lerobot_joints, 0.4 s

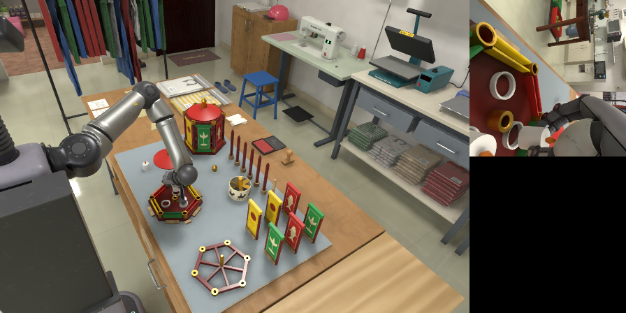R joints 120 53 -69 121 -82 89 -44, 138 -444 70, 33 -38 -86, 77 64 1, 19, tips 12 23 105, 20 55 106, 4 55 105, -8 36 47. Torso joints 830. Base. Camera -695 -153 931, 64 -44 -63, -53 -85 5
{"j1.pos": 120.4, "j2.pos": 52.8, "j3.pos": -69.1, "j4.pos": 121.5, "j5.pos": -82.0, "j6.pos": 88.6, "j7.pos": -44.3, "grip.pos": 24, "thumb_x.pos": 11.8, "thumb_y.pos": 22.8, "thumb_z.pos": 104.7, "index_x.pos": 20.1, "index_y.pos": 54.6, "index_z.pos": 105.9, "middle_x.pos": 4.5, "middle_y.pos": 55.1, "middle_z.pos": 105.2, "ring_x.pos": -8.3, "ring_y.pos": 35.5, "ring_z.pos": 47.4, "t1.pos": 830.1, "forward.pos": 0.0, "left.pos": 0.0, "turn_left.pos": 0.0}

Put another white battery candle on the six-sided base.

{"j1.pos": 120.2, "j2.pos": 52.9, "j3.pos": -68.8, "j4.pos": 121.5, "j5.pos": -81.9, "j6.pos": 88.2, "j7.pos": -44.8, "grip.pos": 6, "thumb_x.pos": 14.2, "thumb_y.pos": 41.4, "thumb_z.pos": 98.9, "index_x.pos": 18.1, "index_y.pos": 42.7, "index_z.pos": 101.9, "middle_x.pos": 5.5, "middle_y.pos": 47.1, "middle_z.pos": 101.3, "ring_x.pos": -8.3, "ring_y.pos": 36.6, "ring_z.pos": 46.4, "t1.pos": 830.1, "forward.pos": 0.0, "left.pos": 0.0, "turn_left.pos": 0.0}
